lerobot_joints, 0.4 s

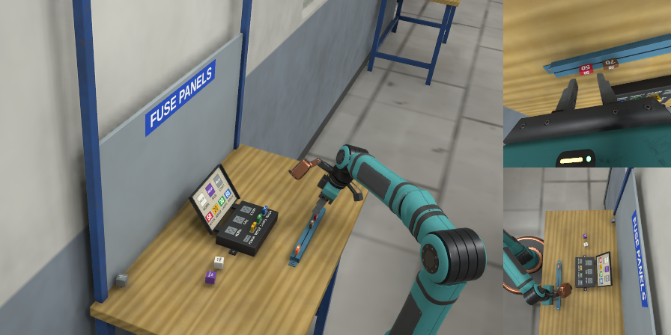R joints 77 -14 118 18 64 -59, 231 -462 929, 32 -14 -94, 42 91 0, 37. Camera 617 1121 2108, -8 -83 -55, -100 4 9
{"j1.pos": 77.1, "j2.pos": -14.3, "j3.pos": 118.2, "j4.pos": 18.0, "j5.pos": 64.4, "j6.pos": -58.7, "grip.pos": 34}

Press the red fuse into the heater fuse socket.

{"j1.pos": 77.0, "j2.pos": -13.9, "j3.pos": 120.6, "j4.pos": 18.4, "j5.pos": 61.7, "j6.pos": -59.5, "grip.pos": 34}
